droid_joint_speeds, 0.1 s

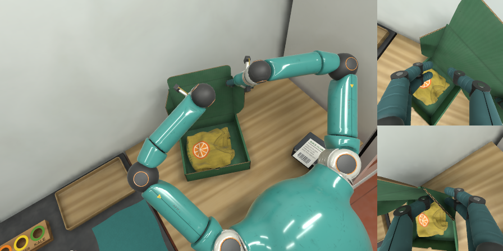R joints 143 74 -77 111 -90 93 10, 543 -168 289, 56 -5 -82, -44 -86 -25, 15, tips 0 -16 145, 12 16 147, -12 16 147. L joints 142 52 -67 96 -96 99 5, 562 47 325, 59 0 -81, 30 -93 22, 28, tips 0 23 146, 12 -22 147, -12 -22 147. Torso joints 365. Base. Camera -66 297 1189, 52 -19 -83, -54 -83 -15

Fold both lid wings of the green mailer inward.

[0.02, -0.07, -0.01, -0.06, 0.03, 0.08, -0.26, 0.89, 0.000, 0.000, 0.000, 0.000, 0.000, 0.000, 0.000, 0.000, 0.000, 0.00, 0.05, 0.02, -0.10, 0.03, -0.03, -0.67, 0.78, 0.000, 0.000, 0.000, 0.000, 0.000, 0.000, 0.000, 0.000, 0.000, 0.000, 0.000, 0.000, 0.00]
